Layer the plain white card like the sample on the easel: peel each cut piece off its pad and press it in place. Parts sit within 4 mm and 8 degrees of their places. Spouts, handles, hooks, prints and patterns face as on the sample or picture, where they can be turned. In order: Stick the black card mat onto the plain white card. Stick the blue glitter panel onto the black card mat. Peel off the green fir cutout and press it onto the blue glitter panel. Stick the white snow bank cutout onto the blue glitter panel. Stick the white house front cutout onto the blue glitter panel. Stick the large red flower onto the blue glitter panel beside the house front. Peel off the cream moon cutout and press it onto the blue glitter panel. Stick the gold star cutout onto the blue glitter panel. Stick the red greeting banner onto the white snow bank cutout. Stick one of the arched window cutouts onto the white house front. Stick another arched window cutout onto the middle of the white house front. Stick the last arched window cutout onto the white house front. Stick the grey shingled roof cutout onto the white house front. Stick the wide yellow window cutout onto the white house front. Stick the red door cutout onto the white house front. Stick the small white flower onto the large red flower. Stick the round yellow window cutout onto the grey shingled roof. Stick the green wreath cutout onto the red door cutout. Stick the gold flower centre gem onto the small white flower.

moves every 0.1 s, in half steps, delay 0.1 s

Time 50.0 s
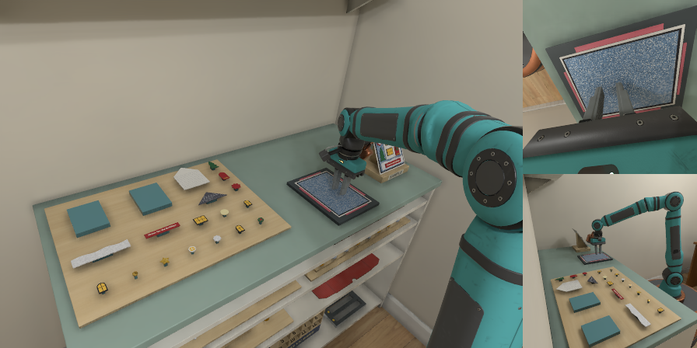C533 R576650464500600500440500580044

R383488533
R375494534
R371496533
R369498535
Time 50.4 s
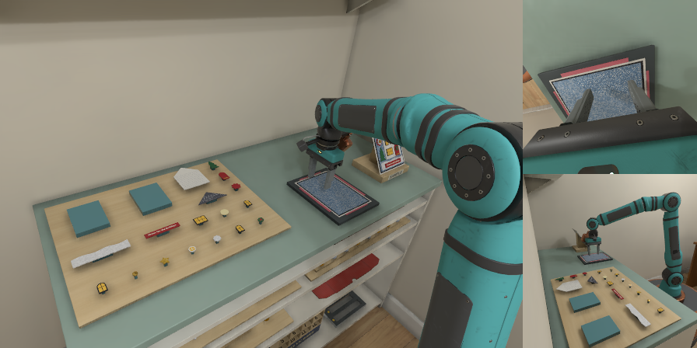C533 R557648470501600500441501580062

R369498535
R371498536
R371496536
R371496536
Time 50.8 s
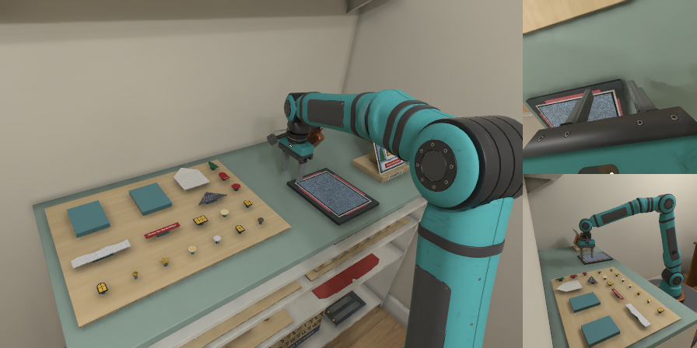C533 R536649476501600500441501580062

R371498536
R371498536
R371498536
R369498535
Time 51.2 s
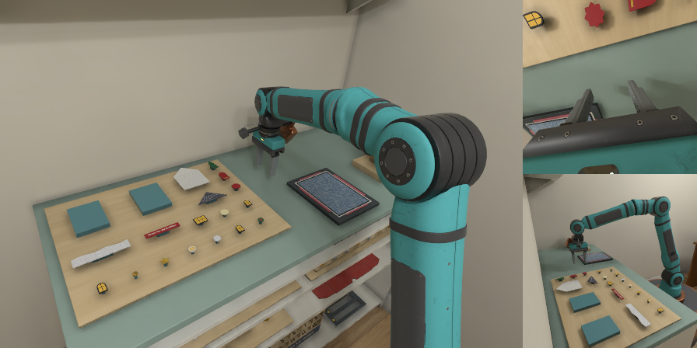C533 R517649482501600500441501580062

R369500535
R371502536
R374504536
R383506533
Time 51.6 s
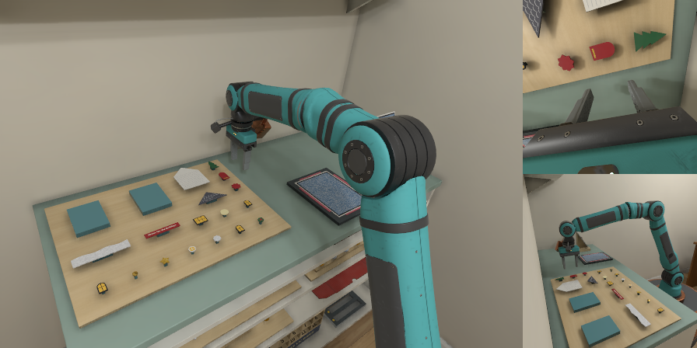C533 R493649489501600500441501580062

R397506528
R423504520
R448502513
R471500506
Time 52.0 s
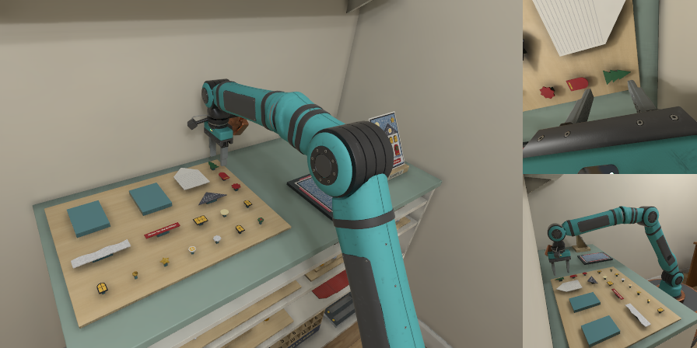C533 R478650494501600500440501580062

R486498502
hold
hold
hold
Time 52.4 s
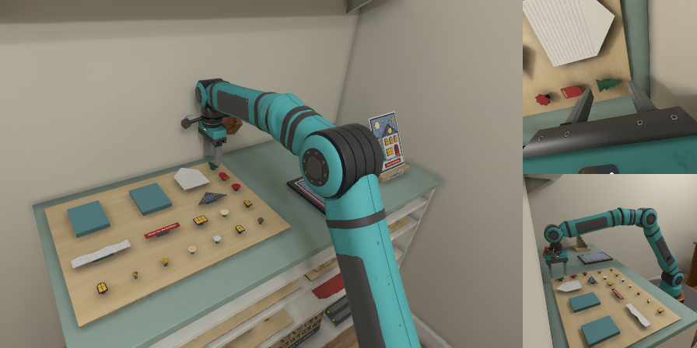C533 R474651495500600500440500580062

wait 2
R500512497
R500524497500498500500
R497532498
R498526499
R498514499
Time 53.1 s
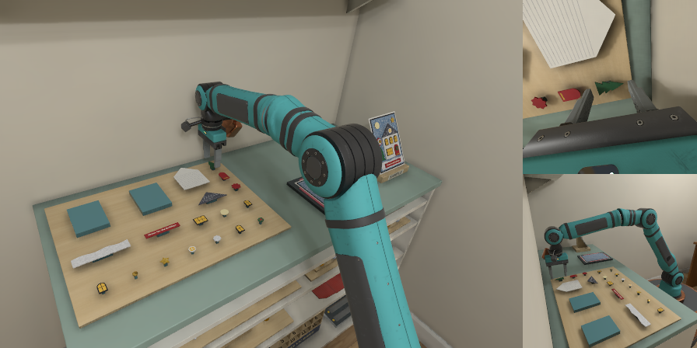C533 R474655495500600500440500580062

hold
hold
hold
R501498498500500500485
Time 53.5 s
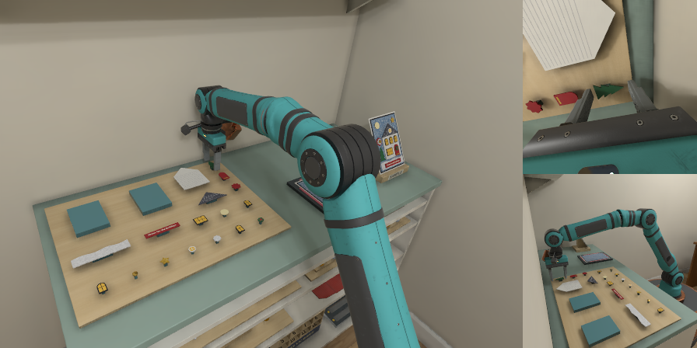C533 R474656495500600500440500580062

hold
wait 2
R500496497
R500490497
R502482497
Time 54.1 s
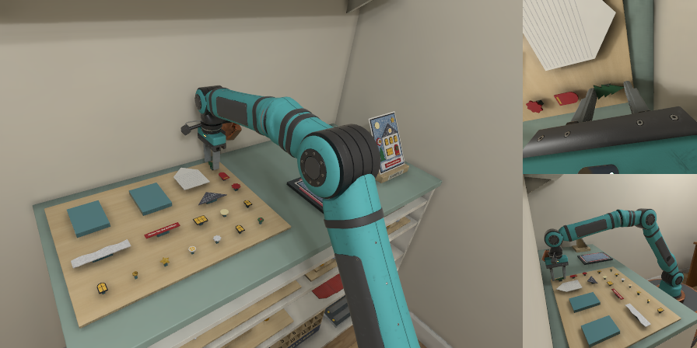C533 R474656495500600499440501580049

R512466494
R527456488
R551456478
R575464467
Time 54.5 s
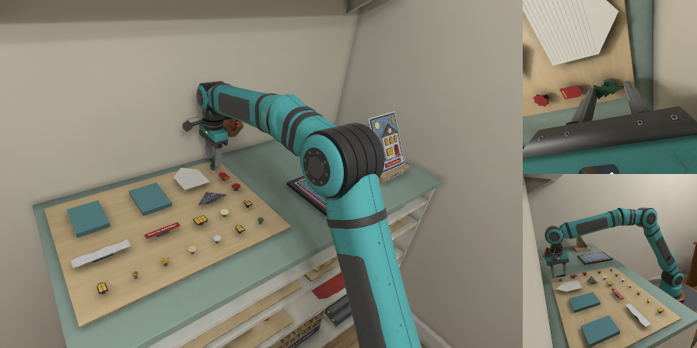C533 R477651494500600499440500580049

R600478457
R617488450
R627494448
R631496446
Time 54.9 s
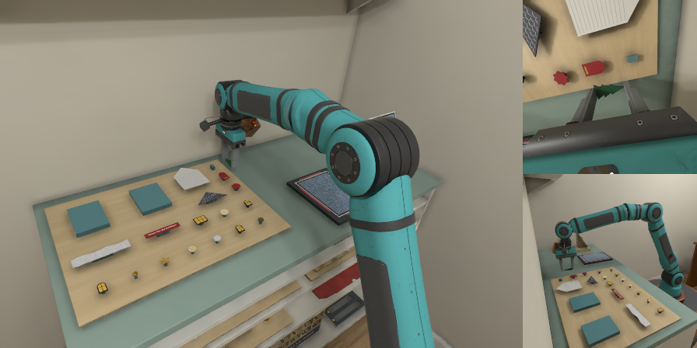C533 R495649487500600500440500580049

R631496446
R631496445501500498500
R632496447
R632496447
